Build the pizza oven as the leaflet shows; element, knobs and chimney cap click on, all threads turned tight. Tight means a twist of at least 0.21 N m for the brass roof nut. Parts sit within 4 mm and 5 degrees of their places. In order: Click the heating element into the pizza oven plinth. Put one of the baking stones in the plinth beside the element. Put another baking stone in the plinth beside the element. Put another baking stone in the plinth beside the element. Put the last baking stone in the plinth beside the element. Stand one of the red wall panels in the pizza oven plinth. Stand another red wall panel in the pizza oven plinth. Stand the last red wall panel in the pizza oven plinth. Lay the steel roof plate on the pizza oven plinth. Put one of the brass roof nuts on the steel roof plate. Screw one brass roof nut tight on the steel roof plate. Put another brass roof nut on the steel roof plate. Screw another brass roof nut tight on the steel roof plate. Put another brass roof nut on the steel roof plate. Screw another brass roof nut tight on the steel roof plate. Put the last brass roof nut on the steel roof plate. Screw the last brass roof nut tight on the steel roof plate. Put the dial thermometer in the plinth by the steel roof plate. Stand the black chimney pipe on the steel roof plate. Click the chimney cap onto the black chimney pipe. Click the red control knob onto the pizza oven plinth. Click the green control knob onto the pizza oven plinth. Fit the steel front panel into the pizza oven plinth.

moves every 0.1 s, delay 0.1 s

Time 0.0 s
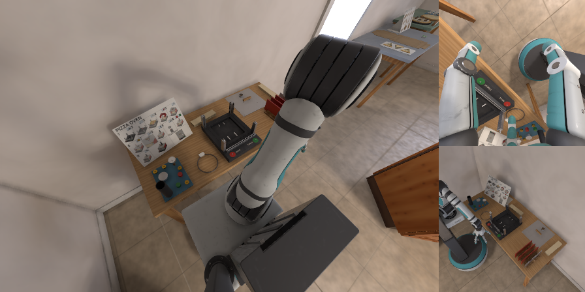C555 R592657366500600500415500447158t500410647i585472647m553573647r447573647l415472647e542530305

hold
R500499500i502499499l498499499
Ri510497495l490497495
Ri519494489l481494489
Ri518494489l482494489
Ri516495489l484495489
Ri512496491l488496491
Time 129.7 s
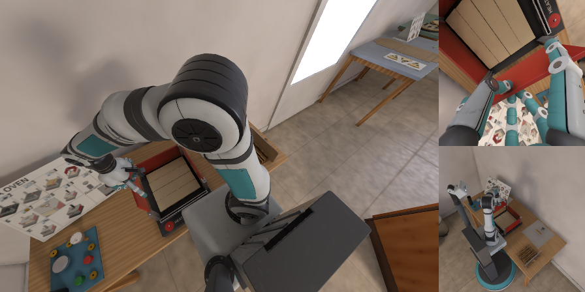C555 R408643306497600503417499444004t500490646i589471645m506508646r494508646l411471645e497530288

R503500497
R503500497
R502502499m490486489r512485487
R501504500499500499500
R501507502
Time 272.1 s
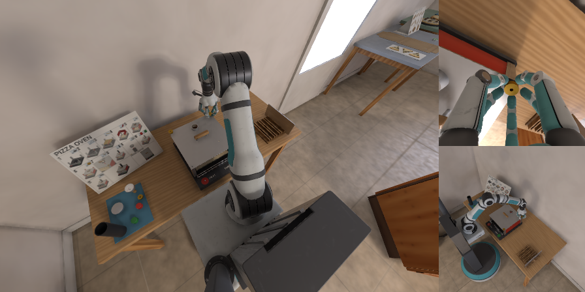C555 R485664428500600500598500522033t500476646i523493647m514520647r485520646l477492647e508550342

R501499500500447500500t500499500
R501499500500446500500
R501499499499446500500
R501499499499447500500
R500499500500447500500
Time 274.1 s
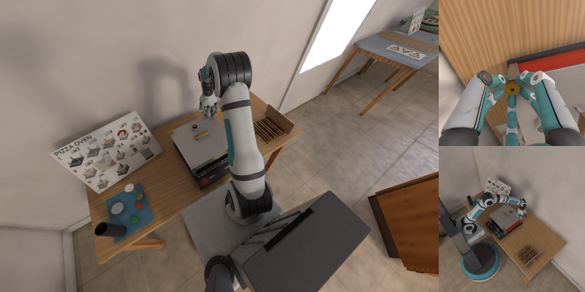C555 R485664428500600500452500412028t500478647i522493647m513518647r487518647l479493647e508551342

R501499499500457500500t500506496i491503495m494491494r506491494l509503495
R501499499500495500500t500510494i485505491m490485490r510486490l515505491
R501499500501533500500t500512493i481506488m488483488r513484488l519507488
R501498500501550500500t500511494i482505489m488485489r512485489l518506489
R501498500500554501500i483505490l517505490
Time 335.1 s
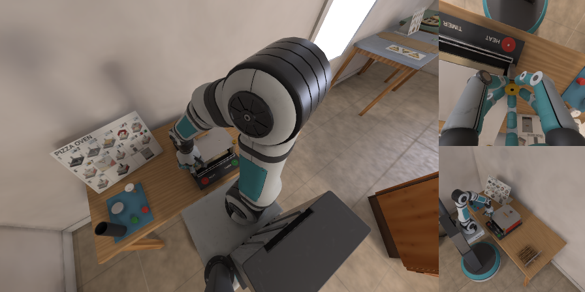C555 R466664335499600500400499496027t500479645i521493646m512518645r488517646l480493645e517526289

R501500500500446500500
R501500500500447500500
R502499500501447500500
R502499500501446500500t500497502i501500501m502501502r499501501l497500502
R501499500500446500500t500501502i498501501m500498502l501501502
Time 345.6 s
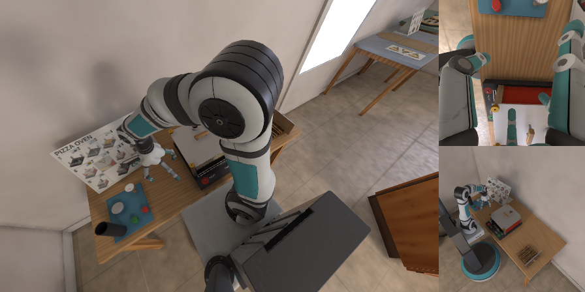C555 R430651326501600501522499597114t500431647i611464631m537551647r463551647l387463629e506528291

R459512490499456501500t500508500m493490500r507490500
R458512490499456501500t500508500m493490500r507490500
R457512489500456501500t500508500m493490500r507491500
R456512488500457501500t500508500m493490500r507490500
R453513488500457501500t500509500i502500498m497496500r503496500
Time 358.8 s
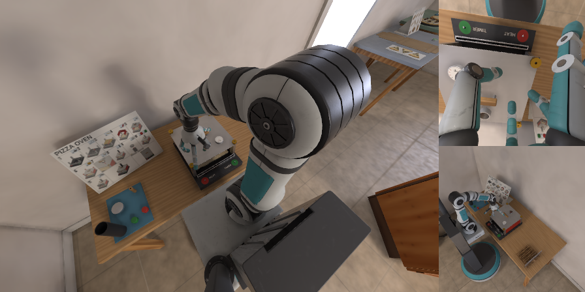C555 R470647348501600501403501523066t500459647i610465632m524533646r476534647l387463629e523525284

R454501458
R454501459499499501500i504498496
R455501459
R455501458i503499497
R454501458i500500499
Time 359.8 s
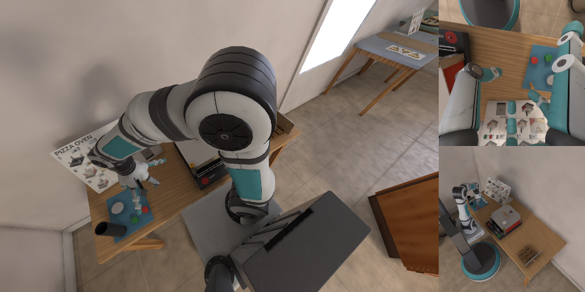C555 R420648303501600501403501522066t500459647i610464632m524533646r476534647l387463629e505528287

R454501458
R455501458
R455501459
R455501459
R456501460
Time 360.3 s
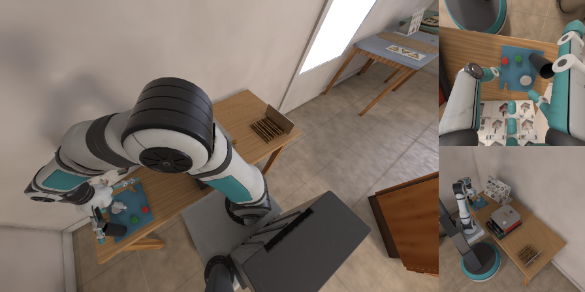C555 R395648281501600501403501522066t500459647i611464631m524533646r476534647l387463629e486534283

R463509465
R471518472
R482523483
R492521493
R499514498
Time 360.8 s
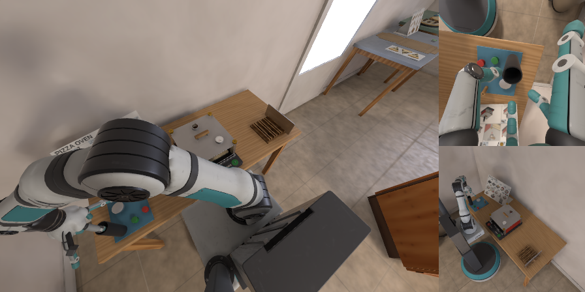C555 R379656266501600500403501522066t500459647i611464631m524533646r476534647l387463629e470545277

R501506500
hold
hold
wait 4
R501498501
hold
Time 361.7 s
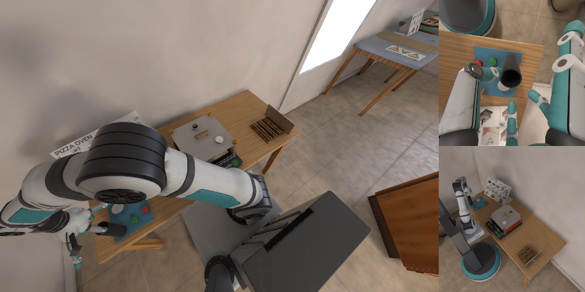C555 R379659266500600500402500522066t500459647i611464631m524533646r476534647l387463629e468546276

hold
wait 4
R503507499
R504515499
R503524499
R502528500t500502500i502499498m499499500r501498500
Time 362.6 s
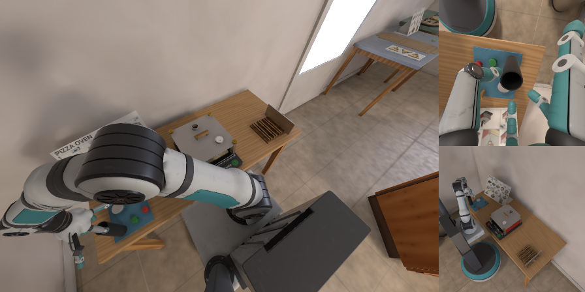C555 R379662266500600500402500522066t500459647i611464631m524533646r476534647l387463629e467547276

R502525500t500505500m497496500r503495500
R502515500t500509500m495494500r505493500
R502506500t500510500m494492500r507491500
R501501500t500505500m497496500r504495500
Rt500504500m497496500r503496500
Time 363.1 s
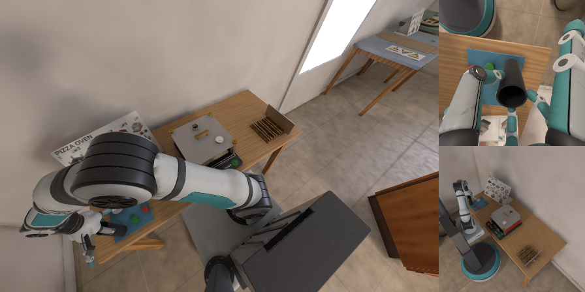C555 R380673266500600500402500522051t500467647i611464631m520528646r480527647l387463629e463551276

Rt500505498m498497499r503496498l501500501
Rt500513494i499500501m494491496r507490495l504501503
Rt500521489i496501504m490486492r511485491l506502505
R501498500t500522489i493502506m489485492r512484491l506502505
R501493500i493502506m488484492r512483491l506502505
R501485501i494502505l506502505
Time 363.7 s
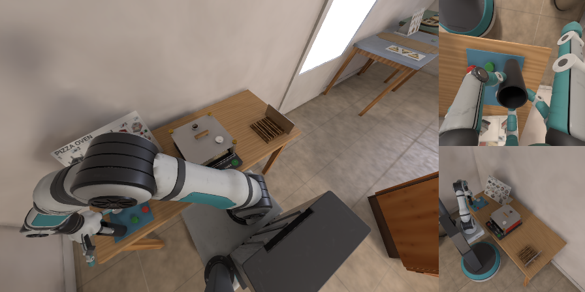C555 R380673266500600500402500522046t500470646i608465634m519525646r482525647l392465633e463551276

R504473505i495502504r511483491l506502505
R508465511l506502504
R515467524i497501502l506502504
R522474537
R527479546l506502503
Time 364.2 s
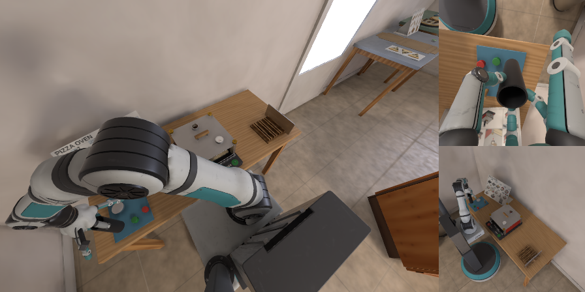C555 R383660271500600500402500522046t500470646i601467640m518525646r482525647l401468640e470544279

R530480549i499500501
R530480550i498501501m489484491l504501502
R530480550l505501502
R530480551
R531480551i497501501r512484491
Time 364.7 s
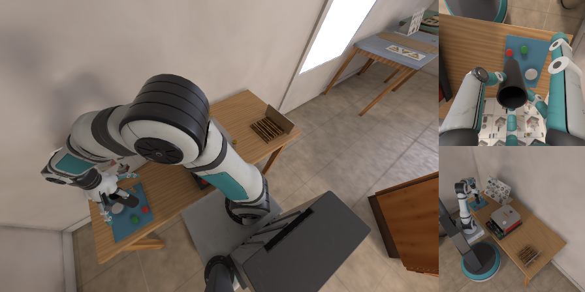C555 R396651294500600499402500522045t500470646i598468641m518525646r482525647l407470643e485534287

R531480550i496501502
R530480550
R530480551i495501502
R530480551
R530480551
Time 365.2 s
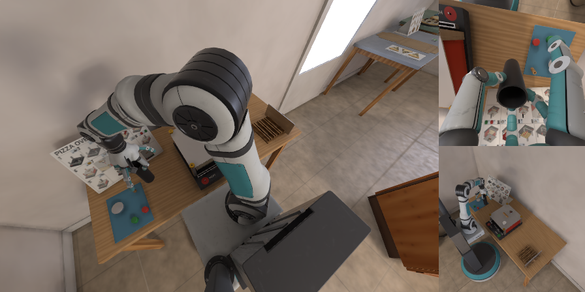C555 R414640324500600499402500522045t500470646i593470643m518525646r482525646l411470645e499530292

R530480550
R530481550
R530480551
R531480551
R530480550
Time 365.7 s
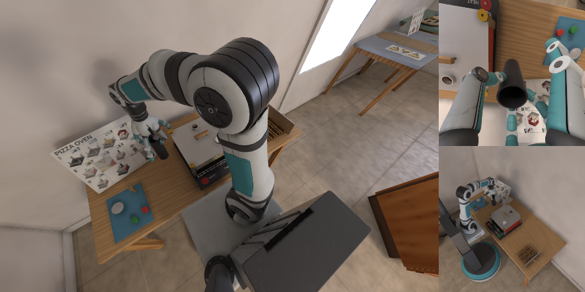C555 R430630351500600499402500522045t500470646i590471645m518525646r482525646l411470645e506528296

R530480550
R530480550
R531480551
R531481550
R529483548
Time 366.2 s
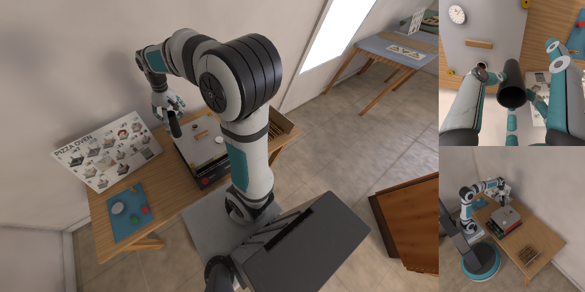C555 R446619379500600499402500522045t500470646i590471645m518525646r482525646l411470645e508529303

R527488545
R524502539
R520516531
R513522519
R506520508
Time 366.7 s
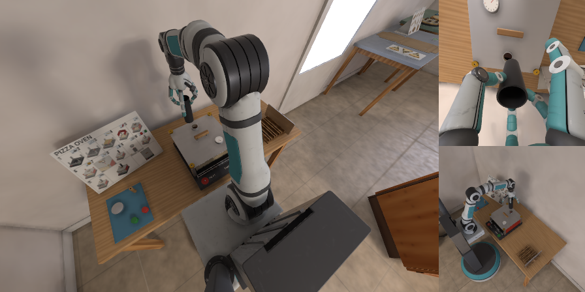C555 R459618401500600499402500522045t500470646i590471645m518525646r482525646l411470645e507533314

R502512501
R501504499
hold
hold
hold
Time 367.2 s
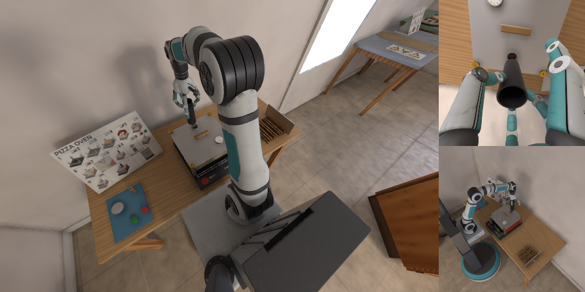C555 R460624403500600500402500522045t500470646i590471645m518525646r482525646l411470645e506534316

hold
hold
R501499498
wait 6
R506501494
R511504489
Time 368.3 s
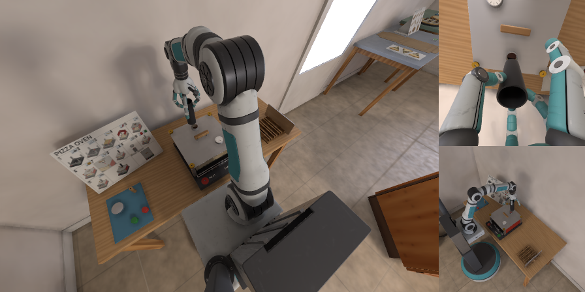C555 R460625403500600500402500522045t500470646i590471645m518525646r482525646l411470645e506534316

R512508489500499500500
R509511492
R505510496
R502507498
R501506499
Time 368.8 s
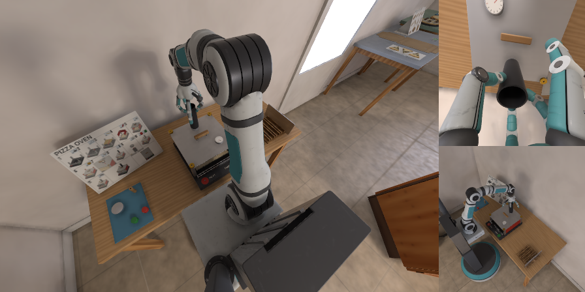C555 R464629399500600500402500521045t500470646i590471645m518525646r482525646l411470645e508533313

R501505499
R502503500
hold
hold
R501498499
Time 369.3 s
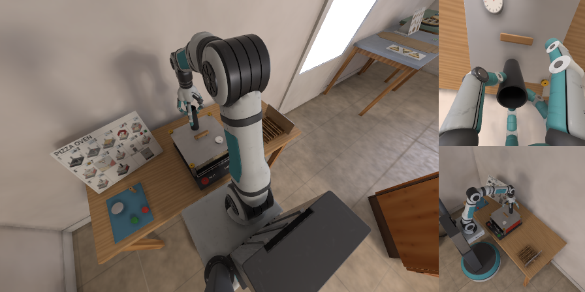C555 R464632399500600500402500521045t500470646i590471645m518525646r482525646l411470645e508533314

hold
R501501499
R501507500
R501508500
hold
hold
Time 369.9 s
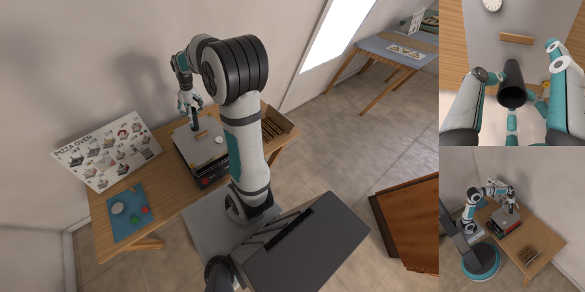C555 R464635399500600500402500521045t500470646i590471645m518525646r482525646l411470645e507533315

Rt500519491i499501501m490484491r511484492
Rt500509497i499500500m495492497r505492497
Rt500500499i500500499m499500500r500500501
Rt500499500i501500500m500501500r500501500
Rm500501500r500501500
Rr500501499
Rt500499499i499500500m501501499r499501499
Rt500495499i502499499m503504499r497505499l497499499
Rt500491500i512496493m505507500r495506500l488496494
Rt500493500i516495491m504505500r496505500l487496492
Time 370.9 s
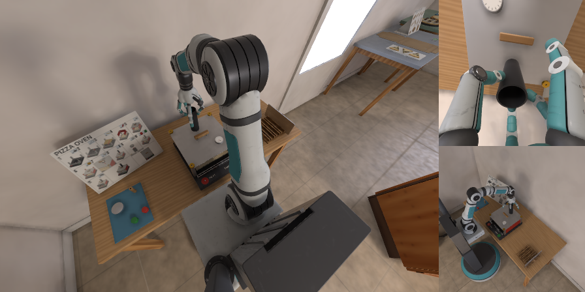C555 R464635399500600500402500521052t500466646i590471645m520528646r480528646l410470644e507533315

Rt500497501i514495490m502503501l487496492
R501498499i511497492l489497491
R501493499i508497493l490497492
R501485499i506498495
R502472500l497499498
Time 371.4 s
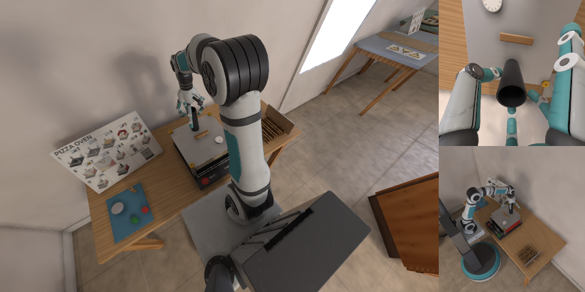C555 R464634399500600500402500521065t500460647i610464632m524533647r476532646l393465634e507533315

R501462499t500498500i502499498m501501500r499501500l497499498
R495458492t500496500m502503500r498503500l496499496
R488462484500501501500i501500499
R479477475500502500500l497499497
R472494467500502500500
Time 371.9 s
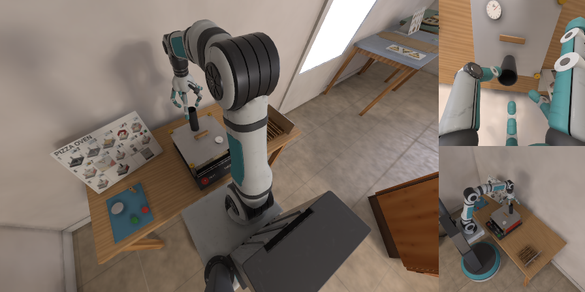C555 R462617397500600500402500522069t500458647i612463629m525534647r475534646l390464632e509531308

R467509461500502500500
R465518458499503500500i502499498
R464521456499503500500
R464522456500503501500
R465523457500503501500i501500499
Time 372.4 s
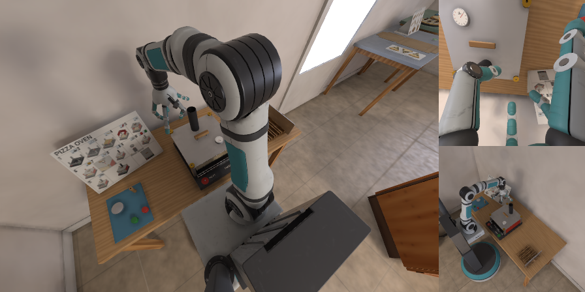C555 R443620375501600500404501527072t500456647i612463630m526536647r474535646l389464630e507529302

R465525458500503501500
R465527459499503501500
R466527458499503501500
R466526458500504501500
R465526458500504501500
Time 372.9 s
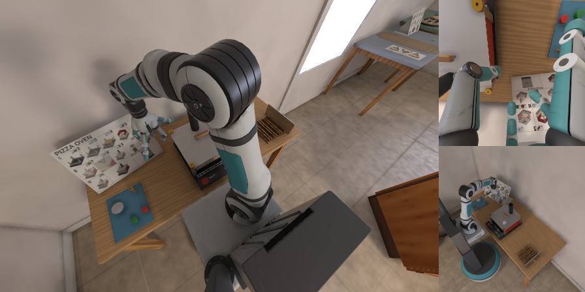C555 R423634353500600500405500532072t500456647i612464630m526536647r474535646l388464630e500531299

R465526458499503501500
R465526459499503500500
R466526459500504500500
R466527458500504501500
R465526458500503501500
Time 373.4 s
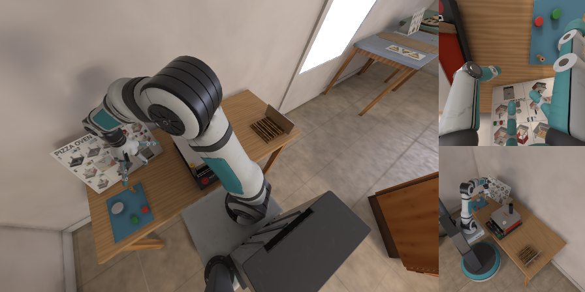C555 R403649331501600500408501539072t500456647i612464630m526536647r474535646l388464630e486536298

R465526459499503501500
R465526459499503501500
R466526459500503501500
R466526458500502501500
R466526459499502501500
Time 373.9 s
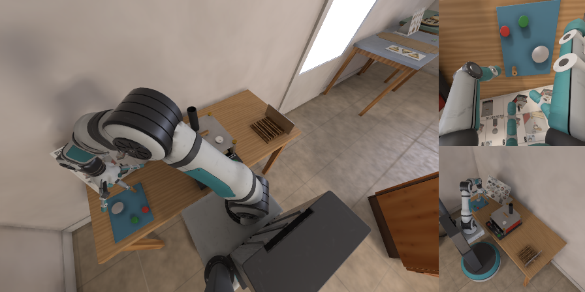C555 R384664308501600500411500545072t500456647i612464630m526536647r474535646l388464630e468546293

R470527464499502501500
R476527471500502501500
R486524483
R495520492
R500512498
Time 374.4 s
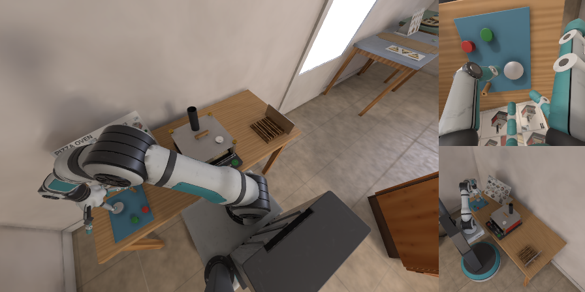C555 R369679292501600500412500548072t500456647i612464630m526536647r474535646l388464630e455560287

hold
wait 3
R501499500
hold
hold
R501504501
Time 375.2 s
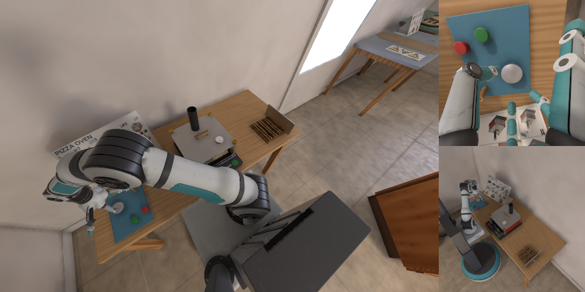C555 R368682291500600500412500548072t500456647i612464630m526536647r474535646l388464630e453562287

R501511501
R500521501
R500528501
R501529501
R501525500t500502500m499498500r501499500l499500499
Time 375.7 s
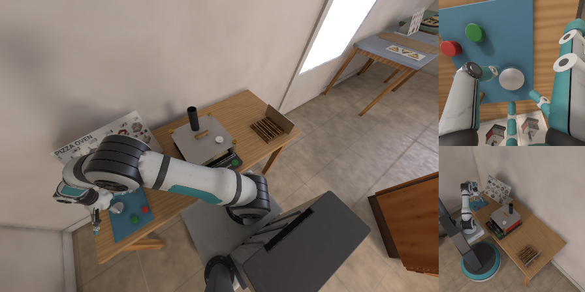C555 R368693292500600500412500548072t500456647i612464630m526536647r474535646l388464630e450567287

R502517499t500506500m497495500r503496500
R502511499t500509500m495492500r505493500
R501504500t500511500m494491500r506491500
R501501500t500506500m497495500r504495500
Rt500501500m496495500r501499500
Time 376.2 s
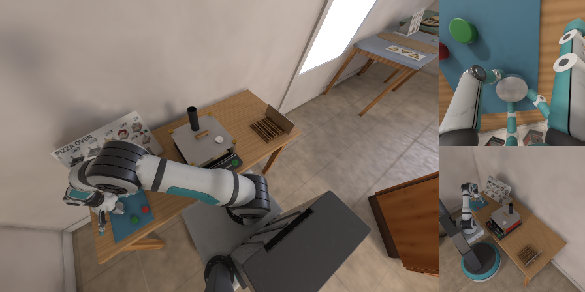C555 R368700292500600500412500548055t500465647i612464630m521529647r479529647l390464632e447572287

Rt500514494i499500500m492490495r507491496l499499499
Rt500527486i497501503m486481489r514481490l502500501
Rt500533481i494502505m483477485r517476486l505501504
R501497500t500531482i494502505r517477486l506502505
R501492500t500533481i494502505m482475484r519475484l506502505
R501484500t500534480i494502504m482473483r519474483l506502505
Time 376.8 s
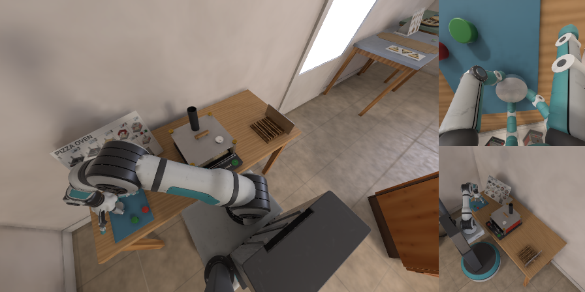C555 R368700292500600500412500548051t500468646i606466636m519527646r479528646l393465635e447572287

R502470500r520473483l506502504
R502458501t500534479i497501502l505502503
R507453506i495502503m481473482r519473483l503501502
R513456513i494502503l504502503
R524461525i496501503l505502503
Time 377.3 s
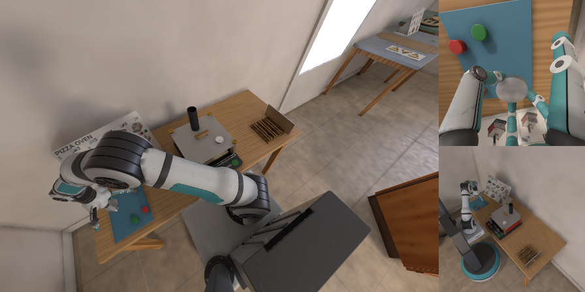C555 R369684293500600500412500547051t500468646i599468640m520527646r480528646l402468640e453562288

R532467535i496501502l503501502
R537469541
R538469542t500534480i501500499l501500500
R538469541i499500500l501500500
R538469541i498501501
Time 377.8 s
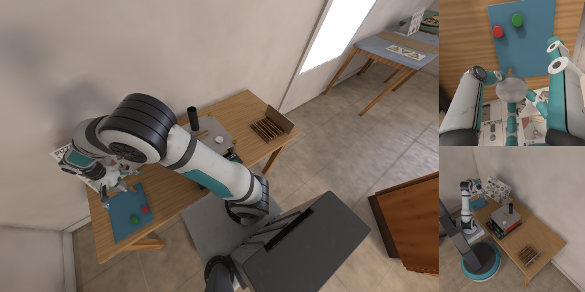C555 R385666311499600500412499548051t500468646i593470644m519527646r480528646l405469643e469546294

R538469542l502501501
R538469542
R538469542500501499500i498501501l503501501
R538469541
R538468541l503501501
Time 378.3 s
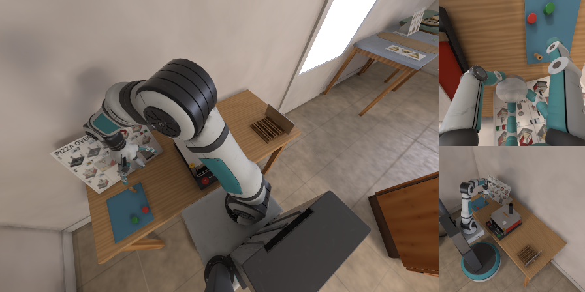C555 R405650333499600499412500548051t500468646i591471645m519527646r480528646l408470644e487535299

R538468542
R538469542
R538469542
R538469542
R538469542
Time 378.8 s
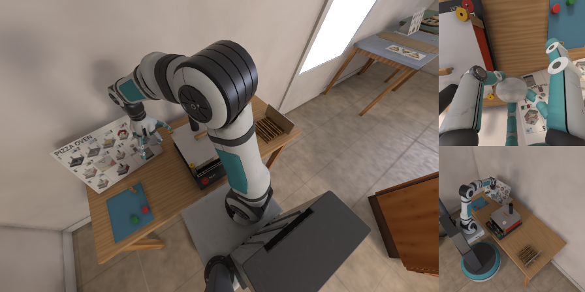C555 R425633355499600499412500548051t500468646i590471645m519527646r480528646l411471645e501530300

R538469542
R538469542
R538468541
R538469541
R537473540
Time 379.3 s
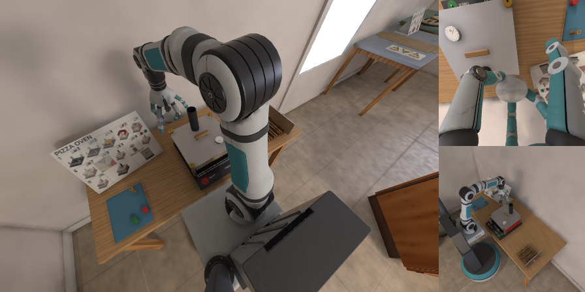C555 R445617378500600499412500548051t500468646i590471645m519527646r480528646l411471645e508529302

R535480538
R531498533
R527515528
R517523517
R508521507
